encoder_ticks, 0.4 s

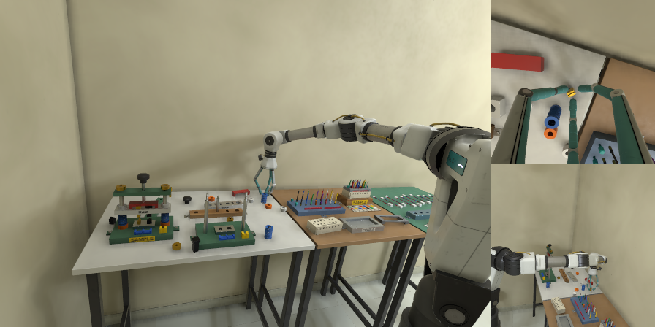R joints 95 49 -119 50 -73 69 -33, 656 -475 24, 3 -4 -100, -85 -52 -1, 24, tips 0 -18 199, 16 9 200, -16 9 200. Torso joints 358. Base. Camera 231 610 515, 44 -85 -28, -87 -48 10
3131,2611,690,2619,1217,2833,1667,24,0,-18,199,16,9,200,-16,9,200,358,0,0,2048

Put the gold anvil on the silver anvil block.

3131,2611,690,2619,1217,2832,1667,12,0,-12,200,10,5,200,-9,5,200,358,0,0,2048
